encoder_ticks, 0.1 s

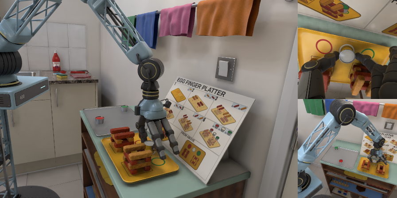R joints 21 42 2 97 -4 39 40, 730 -242 905, 3 -3 -100, 55 -84 4, 41, tips 0 -33 176, 30 116 164, 0 31 178, -30 116 164. Torso joints 519. Camera 673 -961 1277, 6 96 -27, 100 -5 5
2283,2527,2068,3149,2007,2495,2504,41,0,-33,176,30,116,164,0,31,178,-30,116,164,519

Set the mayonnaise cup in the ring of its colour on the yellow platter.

2283,2532,2068,3149,2007,2489,2505,39,0,-33,176,30,116,164,0,31,178,-30,116,164,519
